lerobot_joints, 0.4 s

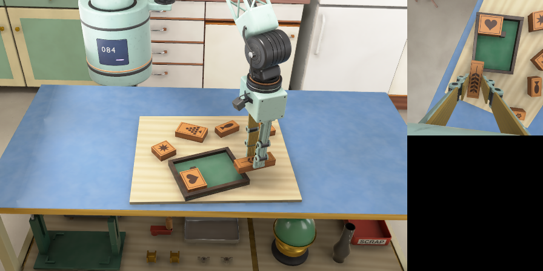R joints -34 57 78 1 44 -76, 811 522 108, 1 2 -100, -95 -32 -1, 37. Torso joints 261. Camera 1757 338 924, -79 3 -62, 1 100 3
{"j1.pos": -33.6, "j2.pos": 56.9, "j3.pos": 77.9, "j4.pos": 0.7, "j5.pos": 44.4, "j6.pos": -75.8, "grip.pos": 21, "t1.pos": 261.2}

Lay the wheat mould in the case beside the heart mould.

{"j1.pos": -29.3, "j2.pos": 55.6, "j3.pos": 82.1, "j4.pos": 0.1, "j5.pos": 42.0, "j6.pos": -81.1, "grip.pos": 16, "t1.pos": 261.2}
